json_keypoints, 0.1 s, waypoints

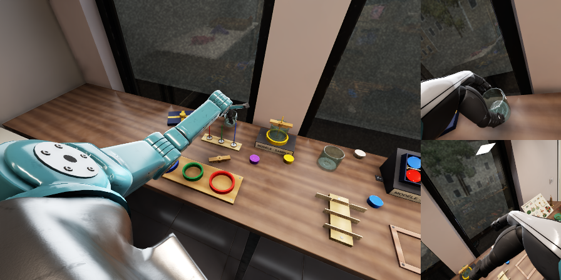R 433 -66 1412, 38 80 -47, 90 -44 -2, 96, tips 15 -12 123, 21 106 124, 4 106 125. L 649 528 912, 38 -3 -93, -54 -82 -19, 48, tips 15 -15 125, 22 -79 126, 4 -78 125. Base. Head 48 42. Camera 112 62 1406, 50 55 -67, 74 -67 0
{"right": {"points": [387.8, -161.1, 1468.4, 381.2, -40.0, 1413.1, 485.3, -91.0, 1410.7], "thumb": [15.0, -12.0, 123.1], "index": [21.2, 105.6, 124.3], "middle": [4.0, 106.3, 125.3]}, "left": {"points": [603.7, 531.8, 1023.4, 630.6, 500.1, 905.8, 667.6, 555.7, 919.0], "thumb": [14.7, -15.2, 124.5], "index": [21.9, -79.1, 125.6], "middle": [3.9, -77.6, 125.0]}, "base": [0.0, 0.0, 0.000], "head": [0.838, 0.733]}

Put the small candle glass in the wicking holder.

{"right": {"points": [387.5, -161.4, 1468.4, 381.2, -40.3, 1413.3, 485.2, -91.5, 1410.8]}, "left": {"points": [603.4, 531.8, 1051.3, 634.7, 506.0, 935.3, 663.4, 549.5, 945.5], "thumb": [17.2, -41.4, 118.6], "index": [21.0, -59.8, 122.4], "middle": [4.2, -69.3, 123.1]}, "head": [0.825, 0.734]}
